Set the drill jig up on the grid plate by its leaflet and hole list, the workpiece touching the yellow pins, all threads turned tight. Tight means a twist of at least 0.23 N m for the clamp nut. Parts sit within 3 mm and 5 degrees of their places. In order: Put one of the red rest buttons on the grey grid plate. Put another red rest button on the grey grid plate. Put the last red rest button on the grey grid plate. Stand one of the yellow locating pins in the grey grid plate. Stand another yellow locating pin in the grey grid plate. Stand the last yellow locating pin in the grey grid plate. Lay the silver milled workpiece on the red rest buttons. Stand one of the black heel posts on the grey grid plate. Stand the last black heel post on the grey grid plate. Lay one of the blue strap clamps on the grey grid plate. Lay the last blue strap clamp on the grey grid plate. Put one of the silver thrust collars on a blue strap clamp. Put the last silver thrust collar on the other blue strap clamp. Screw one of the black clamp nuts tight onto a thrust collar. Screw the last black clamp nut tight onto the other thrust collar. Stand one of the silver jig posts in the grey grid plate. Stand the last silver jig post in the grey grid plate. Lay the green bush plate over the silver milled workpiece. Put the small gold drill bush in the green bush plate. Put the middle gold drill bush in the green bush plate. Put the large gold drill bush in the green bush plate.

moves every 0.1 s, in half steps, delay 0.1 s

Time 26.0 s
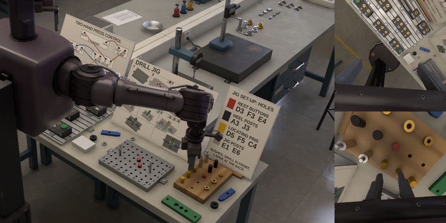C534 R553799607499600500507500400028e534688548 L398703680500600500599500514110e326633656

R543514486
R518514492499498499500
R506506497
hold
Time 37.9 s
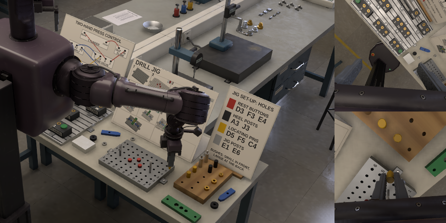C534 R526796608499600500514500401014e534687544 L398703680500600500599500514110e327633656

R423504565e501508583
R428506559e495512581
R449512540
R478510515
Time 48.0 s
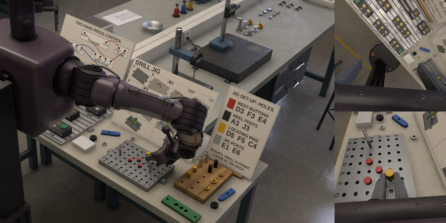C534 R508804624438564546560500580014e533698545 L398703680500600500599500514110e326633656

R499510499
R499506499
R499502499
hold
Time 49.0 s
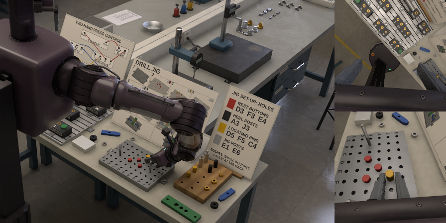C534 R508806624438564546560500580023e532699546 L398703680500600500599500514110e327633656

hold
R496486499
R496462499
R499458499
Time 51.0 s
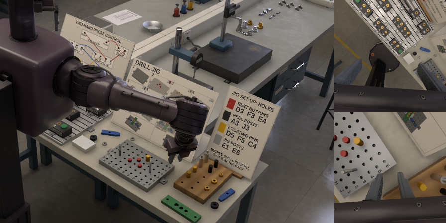C534 R535796611491597523594500535028e531687533 L398703680500600500599500514110e327633656

R543494472467530491500
R542496470467528491500
R538506478476520494500
R529516481489510498500
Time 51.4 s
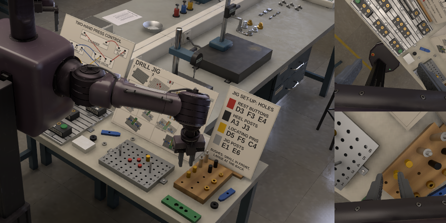C534 R545796605500600502599500516028e534687542 L398703680500600500599500514110e327633656

R515512487496504499500
hold
hold
hold
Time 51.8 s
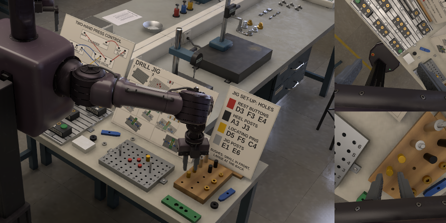C534 R547798603500600500599500514028e534687543 L398703680500600500599500514110e326633656

hold
hold
R497510500
R496522499
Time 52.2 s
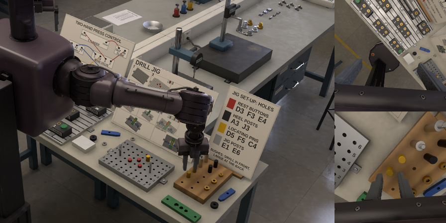C534 R547799604500600500599500514028e534688543 L398703680500600500599500514110e326633656

R496526499
R497522500
R497516500
R497508500
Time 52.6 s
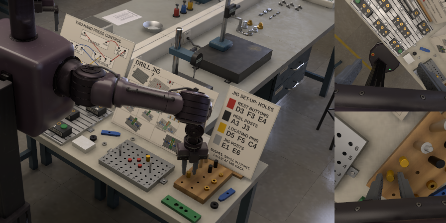C534 R546804604500600500599500514028e534690546 L398703680500600500599500514110e326633656

R499502499
hold
hold
R499498499500500500479
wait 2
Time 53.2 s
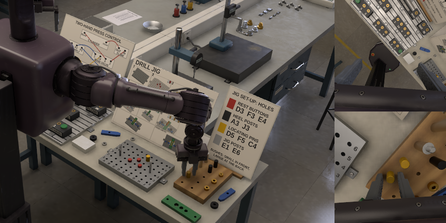C534 R547805604500600500599500514028e534690546 L398703680500600500599500514110e326633656

hold
hold
hold
R497494500
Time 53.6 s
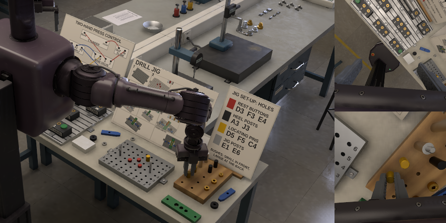C534 R547805604500600500599500514014e534690546 L398703680500600500599500514110e326633656

R497478500
R496460502
R480450509
R460452520
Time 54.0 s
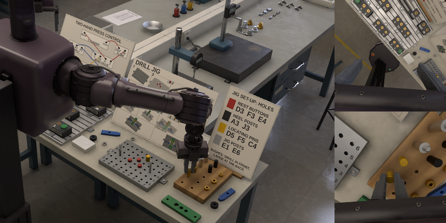C534 R546799604500600500599500514014e534688543 L398703680500600500599500514110e326633656

R439468533
R421482543e505494541
R415490546
R415490546
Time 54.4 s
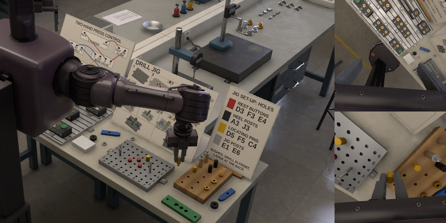C534 R532793612500600500599500514014e534686550 L398703680500600500599500514110e327633655

R415490544
R415490544
R414494545
R416498545
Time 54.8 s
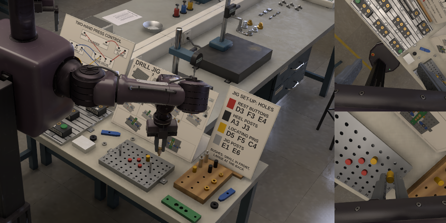C534 R513791623500600500599500514014e534688563 L398703680500600500599500514110e327633655

R426516540
R439534533
R462540520
R485534508
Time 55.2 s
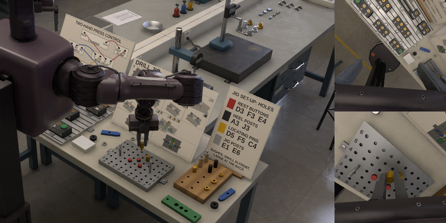C534 R498796631500600499599500514014e531693576 L398704680500600500599500514110e327633655

R496520499
hold
hold
hold
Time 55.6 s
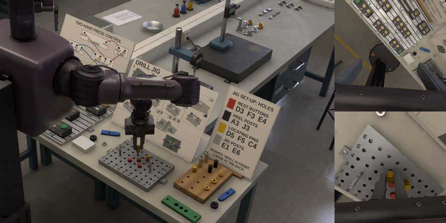C534 R497800632500600500599500514014e530695576 L398703680500600500599500514110e326633655

R500502497
R501506499
R500508497
R500508497
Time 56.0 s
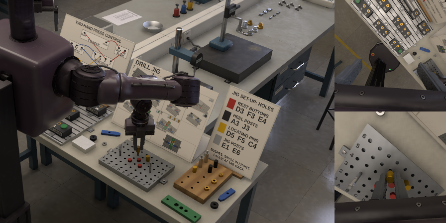C534 R498801632500600500599500514014e530695576 L398703680500600500599500514110e326633655

R500508497
R499510499
R500514497e495502511
R500516497
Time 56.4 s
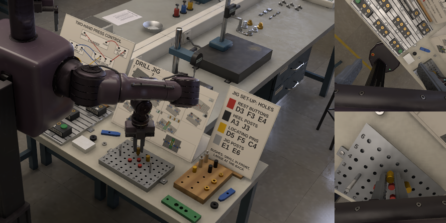C534 R498803632500600500599500514014e530696577 L398703680500600500599500514110e326633655

R500510497
hold
hold
R500500497500500500511
hold
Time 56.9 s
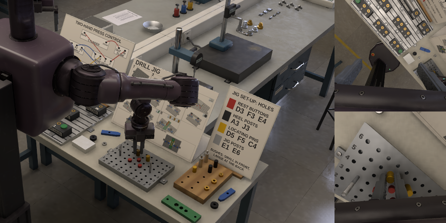C534 R498805632500600500599500514014e530697578 L398704680500600500599500514110e326633656

hold
hold
hold
hold
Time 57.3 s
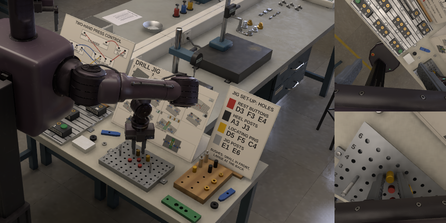C534 R498806632500600500599500514025e530697578 L398703680500600500599500514110e326633656

R499490499
R499472499
R514464494
R541466483500500500503
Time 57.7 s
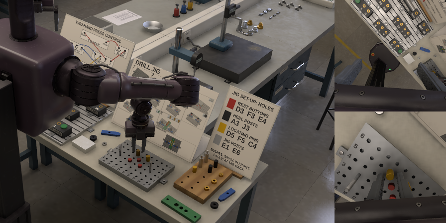C534 R498802632500600500599500514025e530695577 L398703680500600500599500514110e326633656

R570476472
R588486465
R598492460
R602492461
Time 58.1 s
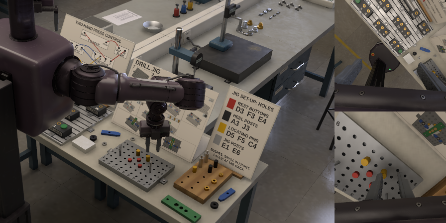C534 R514797625500600500599500514028e533691566 L398703680500600500599500514110e326633656

R599490462
R599490462e503484465
R598492463
R595492463
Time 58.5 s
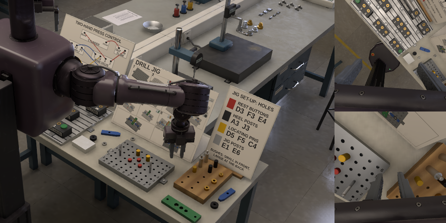C534 R537796617500600500599500514028e534688555 L398703680500600500599500514110e326633656

R578498469
R553512479
R526516486
hold
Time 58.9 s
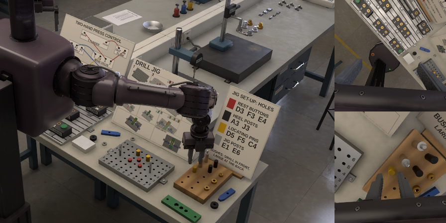C534 R553798611499600500599501514028e534688551 L398703680500600500599500514110e326633656

hold
R497496500
hold
R497504500
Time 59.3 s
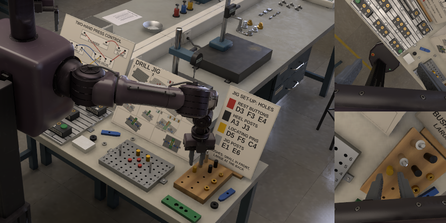C534 R553798611500600500599500514028e534688551 L398703680500600500599500514110e326633656

R496516502
R496524502
R496526502
R497520500
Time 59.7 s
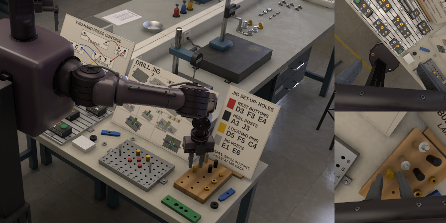C534 R553802612500600500599500514028e534689553 L398703680500600500599500514110e326633656

R496512499
R497506497500500500479
hold
hold
